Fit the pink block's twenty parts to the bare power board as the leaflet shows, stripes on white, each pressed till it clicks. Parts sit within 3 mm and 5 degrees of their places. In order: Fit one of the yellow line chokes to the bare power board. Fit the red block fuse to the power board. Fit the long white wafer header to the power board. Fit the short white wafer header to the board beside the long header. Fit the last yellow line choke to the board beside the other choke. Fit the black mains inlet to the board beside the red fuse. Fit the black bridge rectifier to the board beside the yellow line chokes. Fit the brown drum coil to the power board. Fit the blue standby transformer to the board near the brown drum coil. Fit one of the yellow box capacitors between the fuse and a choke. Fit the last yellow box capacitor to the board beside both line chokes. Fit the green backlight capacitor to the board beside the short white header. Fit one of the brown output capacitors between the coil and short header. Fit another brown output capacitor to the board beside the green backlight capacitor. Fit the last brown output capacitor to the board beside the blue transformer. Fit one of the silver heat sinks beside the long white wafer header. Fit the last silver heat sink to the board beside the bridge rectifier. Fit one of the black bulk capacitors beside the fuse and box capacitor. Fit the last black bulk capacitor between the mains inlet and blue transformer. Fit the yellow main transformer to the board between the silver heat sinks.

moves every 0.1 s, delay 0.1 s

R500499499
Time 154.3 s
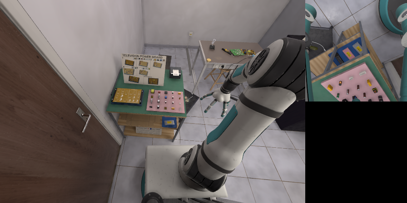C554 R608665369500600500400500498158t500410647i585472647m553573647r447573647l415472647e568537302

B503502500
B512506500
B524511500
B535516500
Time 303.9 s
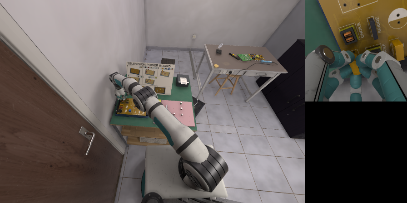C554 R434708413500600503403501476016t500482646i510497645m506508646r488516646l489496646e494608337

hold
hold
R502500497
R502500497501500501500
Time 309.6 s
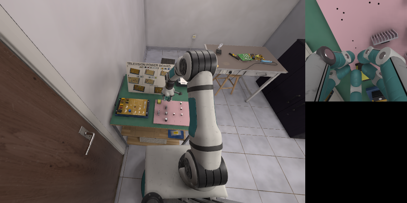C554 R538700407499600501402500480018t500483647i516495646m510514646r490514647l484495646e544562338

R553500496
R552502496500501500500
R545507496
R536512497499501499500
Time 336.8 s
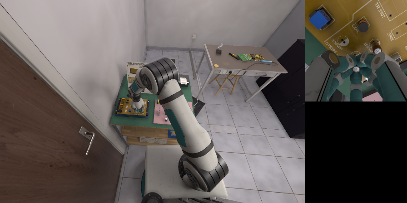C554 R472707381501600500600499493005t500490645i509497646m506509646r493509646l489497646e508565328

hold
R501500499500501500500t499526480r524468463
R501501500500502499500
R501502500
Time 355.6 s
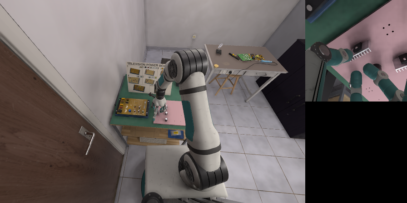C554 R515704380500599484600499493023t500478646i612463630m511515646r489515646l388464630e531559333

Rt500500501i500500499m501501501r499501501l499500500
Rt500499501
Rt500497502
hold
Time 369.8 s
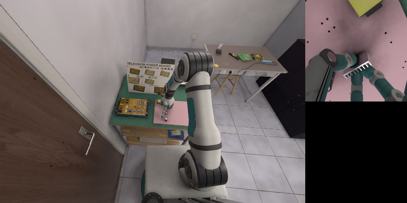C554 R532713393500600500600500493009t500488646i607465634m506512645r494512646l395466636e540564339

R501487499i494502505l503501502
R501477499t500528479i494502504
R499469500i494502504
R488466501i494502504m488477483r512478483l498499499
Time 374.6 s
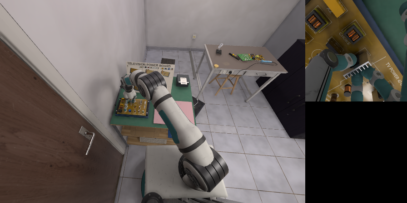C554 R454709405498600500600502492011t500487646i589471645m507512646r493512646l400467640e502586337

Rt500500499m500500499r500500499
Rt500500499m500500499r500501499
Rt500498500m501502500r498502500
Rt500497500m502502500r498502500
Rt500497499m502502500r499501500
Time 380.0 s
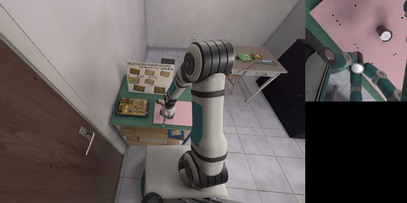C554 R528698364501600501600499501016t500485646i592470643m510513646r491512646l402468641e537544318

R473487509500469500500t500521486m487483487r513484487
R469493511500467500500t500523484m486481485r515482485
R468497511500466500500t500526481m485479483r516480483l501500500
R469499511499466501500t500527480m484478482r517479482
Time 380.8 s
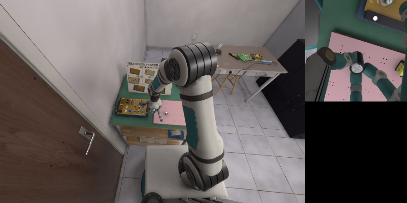C554 R501693374501600500554499584015t500485645i590471645m510514646r491512646l405469643e525548320

R468499511500466501500l499500499
R468499512501466501500
R469499511501467500500t500526481l502501501
R469499511500467500500
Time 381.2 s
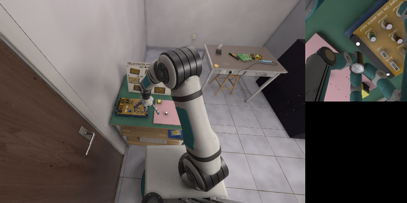C554 R487693379500600501505499600015t500485645i590471645m510514646r491512646l405469643e518553322

R468498511500466501500l503501501
R468499511500466501500
R469499511501466501500r518480482l503501501
R469499511501466500500l503501501
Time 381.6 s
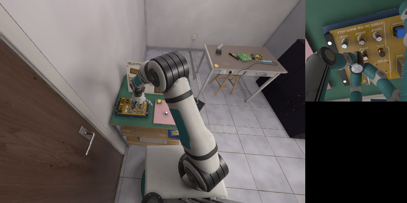C554 R472693384500600500455500589015t500485645i590471645m510513646r491512646l408470644e511558324

R468499511500466500500
R468499511500466501500
R469499511501466501500
R469500511501466501500
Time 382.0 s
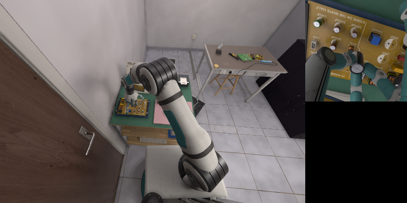C554 R458693389499600500417499555015t500485645i590471645m510513646r491513646l411471645e505566326

R469502511501468500500
R473507509501473500500m483478481
R480513507500480501500
R489518504500489501500
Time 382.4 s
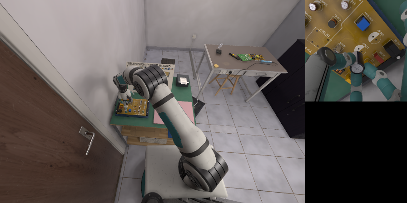C554 R445696394499600501401499514015t500485645i590471645m510513646r491513646l411471645e499576329

R498520501
R501516499
R502510499
R501504499
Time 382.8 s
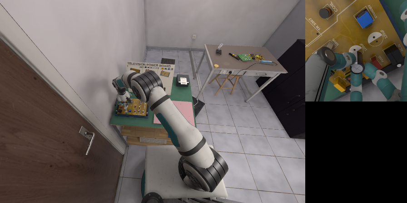C554 R443704394499600500400499508015t500485645i590471645m510513646r491513646l411471645e497581331

hold
hold
hold
R502499499500497501500
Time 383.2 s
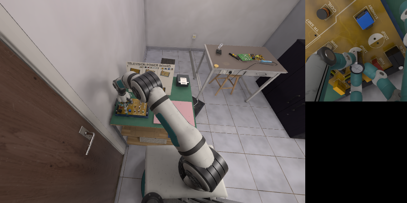C554 R443705394499600501400498508015t500485645i590471645m510513646r491513646l411471645e497581331

R502500500500495501500
R502502500500497501500
R501503499
R501503499
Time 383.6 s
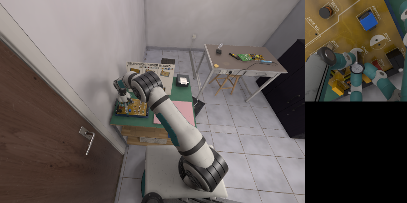C554 R444706395497600500400497503015t500485645i590471645m510513646r491513646l411471645e497582331

R501502499
hold
hold
R501501499
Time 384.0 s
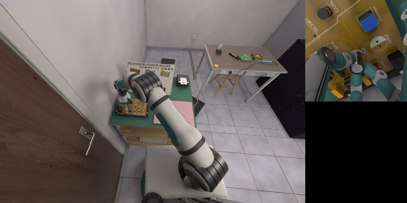C554 R444707395497600500400497503015t500485645i590471645m510513646r491513646l411471645e497582332

R501504499
R501506499
R501508499
hold
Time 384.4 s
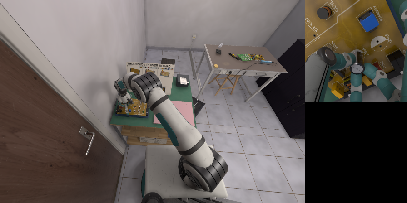C554 R443708395497600501400497503015t500486645i590471645m510514646r491513646l411471645e497583332

R501507498t500525483m482478481
Rt500526480m484478482r515478482
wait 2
R502502499
R502499498t500521487m487484488r512484488
R502499499t500507496m495494496r505494496
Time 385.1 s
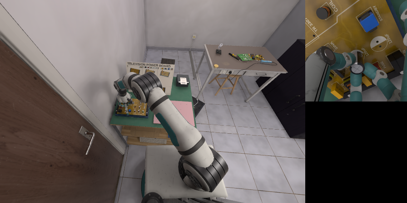C554 R443707395497600500400497503015t500485645i590471645m510513646r491512646l411471645e497583332

Rt500499500m501500500r501500500
R501499499r500500499
Rm500500499r500500499
Rt500500499m500500499r500500499
Rt500497500i502500499m501502500r498502500l498499499
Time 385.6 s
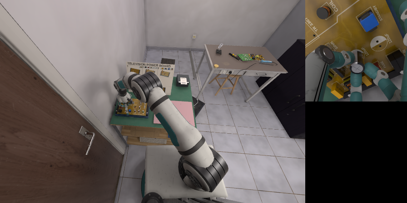C554 R444707395497600500400497503020t500483645i590471645m512515646r490514646l411471645e497583332

Rt500497500m501502500r498503500
Rm501502500
Ri508497496r498502500l492498496
R501498499t500498501i512496493l488496493
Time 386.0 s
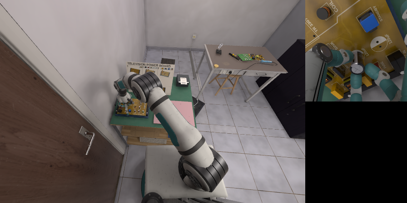C554 R444708395497600500400497503025t500480645i593470643m513517646r488517646l408470643e497583332

R501495499i513496492r499501500l487496492
R501492499t500498501i512496491m500501501r499501501l488496492
R501486499i510497492l491497493
R503482498t500500501i508497493m499500501r500500501l492497493
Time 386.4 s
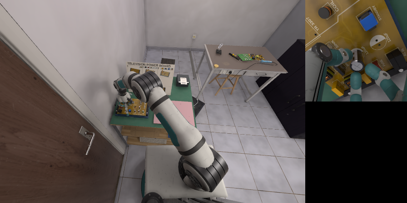C554 R444704395497600500400497503028t500478646i608465634m513518647r487518647l393465634e498580331

R514481496500503500500t500502499i504498496m498498499r502498499l495498496
R528482494500507500500t500501500i503499498m499499500r501499500l496499497
R539488492500512500500
R546494490499515500500t500499501
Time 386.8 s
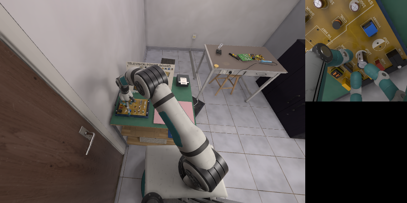C554 R454698393497600501401497514026t500479646i613463629m512517647r487517647l387464629e504570329

R549498489499515499500
R549499490500515499500
R549499490500516499500
R549499490500516499500
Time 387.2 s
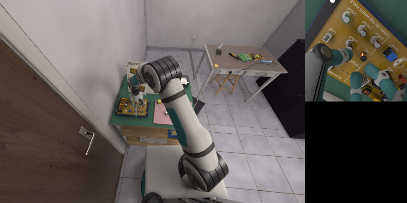C554 R475697389498600501407498537027t500478647i613463629m512517647r487517647l387464629e513561328

R549499489500516499500
R549499489500515499500
R549499490499515499500
R548499490499516499500
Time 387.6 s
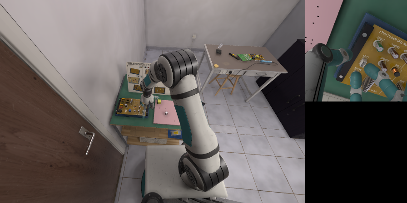C554 R496697385499600501418498558027t500478647i613463629m512517647r487517647l387464629e523554327

R548499490500516499500
R549499490500515499500
R549500490500515500500
R547503490500516500500
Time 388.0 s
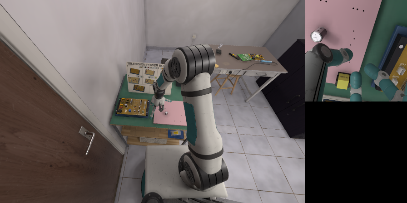C554 R517698381499600501434499575027t500478647i613463629m512517647r487517647l387464629e533550326

R540509491500516499500
R530515493499515499500
R517516496499512499500
R507513498500509499500
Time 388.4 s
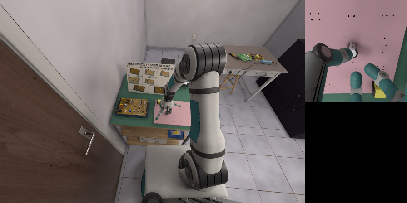C554 R530703378500600500452500588027t500478647i613463629m512517647r487517647l387464629e538552329

R503507498500505500500
R502501499500502500500
R501499499
hold
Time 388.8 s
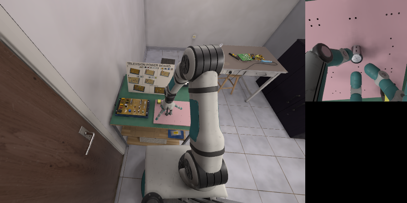C554 R531705378500600500457500590027t500478647i613463629m512517647r487517647l387464629e539553330

R501500499
R501505500
R501511500
R500514500
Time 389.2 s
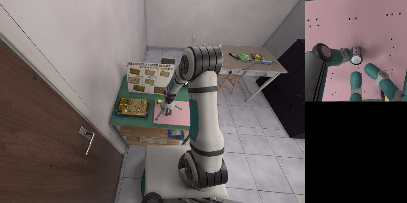C554 R531708379501600500457500590027t500478647i613463629m512517647r487517647l387464629e538555332

R500513500t500502500m499498500r501498500
R501508499t500506500m497495500r503496500
Rr503496500
Rt500506500m496495500r504495500
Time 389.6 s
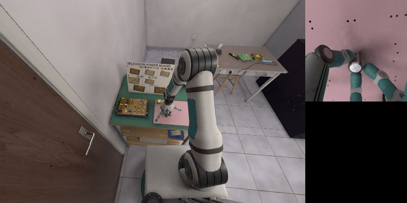C554 R531712379501600500457500590020t500482647i613463629m511514647r489515647l387464629e538558334

Rt500502499m498498499r501498499
Rt500513492i498501502m492490493r507490493l502500502
Rt500524483i495502504m487482485r513482485l505501504
Rt500530477i494502505m483477480r517477480l508502507
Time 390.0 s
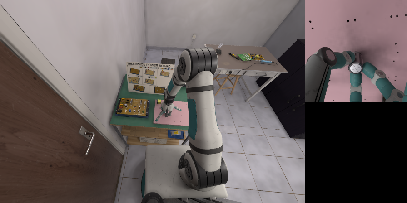C554 R531712379501600500457500590016t500484646i611464631m509513647r490513647l389464631e538558334

R501498499t500529478i494502505r517478481
R501494499t500528479i494502505m484479481l506502505
R501488499i494502505l506502505
R501479499i494502504l505502504
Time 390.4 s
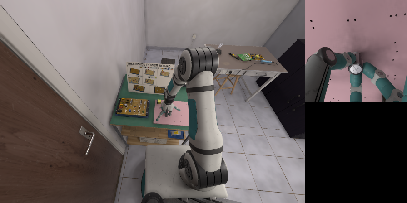C554 R531710379501600500457500590015t500485646i604467637m510512646r490513646l396466637e538556333

R499470499500499500500i494502504
R490464500500494500500i493502504m483479482
R479464501500488500500i493502504l501500501
R466474501500481500500
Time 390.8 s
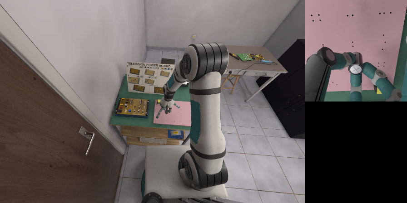C554 R526695379501600501448500586015t500485646i596469642m510512646r490513646l400468640e537548324

R456487502500477501500t500527480i495502503
R452495503499475501500
R452498503500474500500
R452499503500474500500
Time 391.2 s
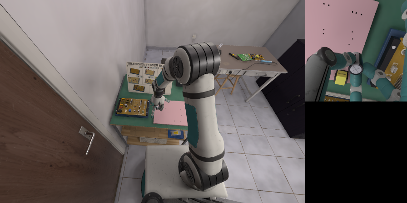C554 R506692380501600500421500561015t500485646i591471645m510512646r490513646l400467640e528549322

R451499503500475501500
R451499502500475501500
R452499502500475501500
R452499503500475501500
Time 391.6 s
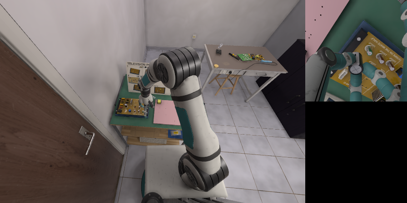C554 R484692381500600500404500526015t500485646i591471645m510512646r490513646l400467640e518553323

R452499503500475501500
R452499503500475501500
R452499502500475501500
R451499502500474501500
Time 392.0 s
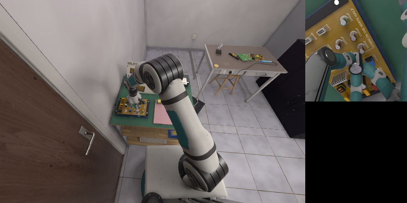C554 R462692383500600500401500488015t500485646i591471645m510512646r490513646l400467640e508560323

R453501502500475501500
R460508502500480501500
R469514502500485501500
R482517501501492500500
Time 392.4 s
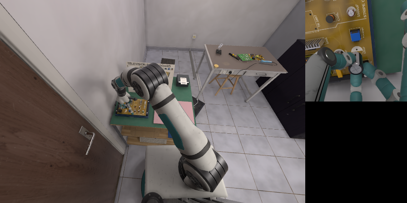C554 R444696384500600499409499458015t500485646i591471645m510512646r490513646l400467640e499570325

R495518500i499500500m482480482l501500500
R501516498500500501500
R502512498i499500500l502501501
R501507499i499500500l504502503
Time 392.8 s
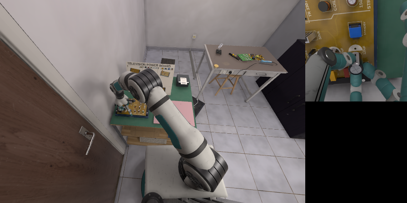C554 R443703384500600499410499456015t500485646i590471645m509512646r490513646l402468641e496575326

R501504500r517478480l505502503
R501502499
Rl501500500
Rl501500500
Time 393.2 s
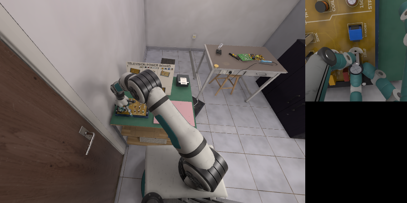C554 R443705384500600499410499456015t500485646i589471645m509512646r490513646l406470643e496576327

Rl502501501
hold
R502499499501503500500l503501501
R503500499501506500500
R502501499501504501500
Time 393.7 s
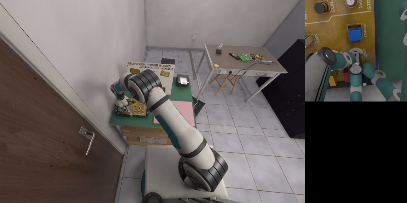C554 R443705384500600500408500460015t500485646i589471645m509512646r490513646l410471645e496576327

R502503499
R501503499
R501502499
hold
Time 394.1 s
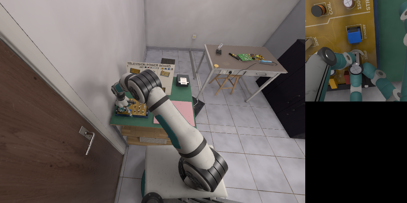C554 R443706384499600501408499461015t500485646i589471645m509512646r490513646l410471645e496576327

R501501499
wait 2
R501499499
R501497499
R501497499500500501500
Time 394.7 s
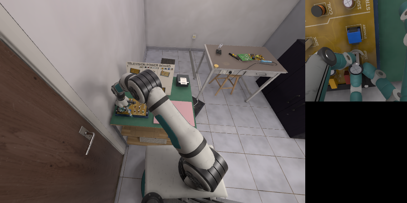C554 R443706384499600501408499461015t500485646i589471645m509512646r490513646l410471645e496576327

R500498499
R501500499500500501500t500526481m481480481l501500501
R501501499
R501502499
